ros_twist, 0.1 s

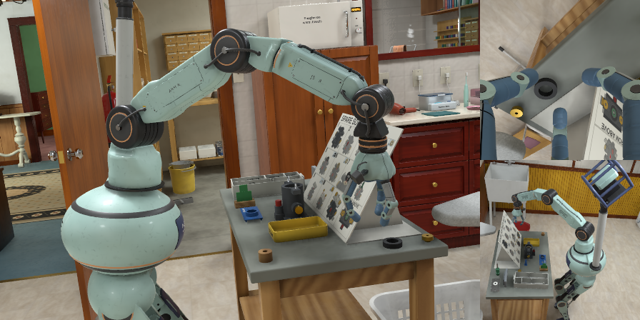R 501 -372 90, 0 7 -100, -31 95 7, 54, tips 0 -35 147, 30 18 147, -31 18 147. Base. Camera 99 -1384 449, 11 97 -19, 99 -13 -9

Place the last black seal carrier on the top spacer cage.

twist: {linear: {x: 0.127, y: 0.060, z: -0.079}, angular: {x: 0.03, y: -0.03, z: 0.30}}
gripper: {position: 0.055}
thumb: {thumb_x: 0.000, thumb_y: 0.000, thumb_z: 0.000}
index: {index_x: 0.000, index_y: 0.000, index_z: 0.000}
middle: {middle_x: 0.000, middle_y: 0.000, middle_z: 0.000}
cmd_vel: {linear: {x: 0.000, y: 0.000}, angular: {z: 0.00}}
